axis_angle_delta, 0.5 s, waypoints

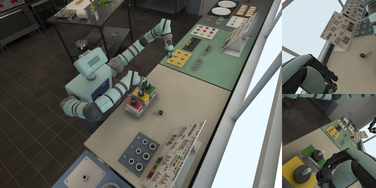R 406 141 225, 1 -1 -100, 8 100 -1, 24, tips 13 21 104, 21 57 106, 5 58 105. L 480 380 345, 0 0 -100, -81 58 0, 0, tips 10 -26 102, 20 -38 104, 4 -40 105. Base. Camera 828 -443 1019, -38 51 -77, 84 53 -7

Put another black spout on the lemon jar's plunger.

right position: -2.2 1.2 -1.0; rotation: -0.18 0.23 -0.96 0.3; gripper: 0.9; thumb: 0.2 1.8 -0.6; index: -0.2 -1.0 -0.3; middle: 0.0 -1.0 -0.3
left position: 0.0 0.0 0.0; thumb: 0.3 -0.5 -0.1; index: 0.0 0.0 0.0; middle: 0.0 0.2 -0.1
base: 0.0 0.0 0.0
